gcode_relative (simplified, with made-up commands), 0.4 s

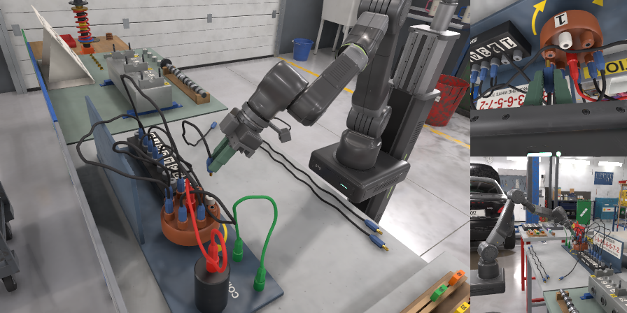R 732 80 174, 56 -20 -81, 32 95 -1, 14. Base. Camera 1021 575 590, -47 -68 -57, -84 53 6

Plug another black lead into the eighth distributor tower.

G91 G1 X22.7 Y-6.1 Z-18.4 A-1.1 B-3.0 C2.5 S0.4
